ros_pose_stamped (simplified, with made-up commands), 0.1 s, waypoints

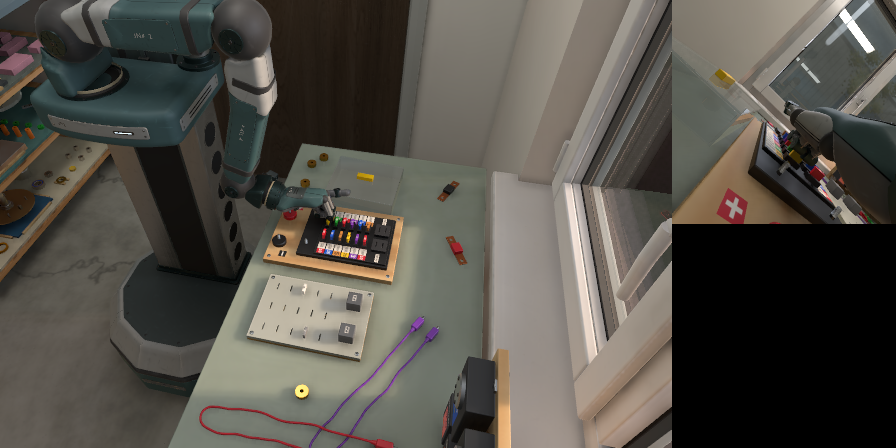R 63 489 723, 3 61 -79, 2 79 61, 0, tips 54 100 78, 23 47 56, 5 46 55. Base. Camera 798 659 1533, -66 -15 -73, -22 98 -1
pose: {position: {x: 0.0627, y: 0.4894, z: 0.7233}, orientation: {x: 0.013, y: 0.946, z: 0.324, w: 0.013}}
gripper: {position: 0.0000}
thumb: {thumb_x: 0.0538, thumb_y: 0.1004, thumb_z: 0.0779}
index: {index_x: 0.0232, index_y: 0.0472, index_z: 0.0561}
middle: {middle_x: 0.0051, middle_y: 0.0462, middle_z: 0.0551}
base: {forward: 0.0000, left: 0.0000, turn_left: 0.000}

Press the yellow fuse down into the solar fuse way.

pose: {position: {x: 0.0615, y: 0.4932, z: 0.7347}, orientation: {x: 0.016, y: 0.946, z: 0.325, w: 0.004}}
thumb: {thumb_x: 0.0543, thumb_y: 0.1000, thumb_z: 0.0777}
index: {index_x: 0.0236, index_y: 0.0507, index_z: 0.0542}
middle: {middle_x: 0.0051, middle_y: 0.0503, middle_z: 0.0529}
base: {forward: 0.0002, left: 0.0000, turn_left: -0.001}
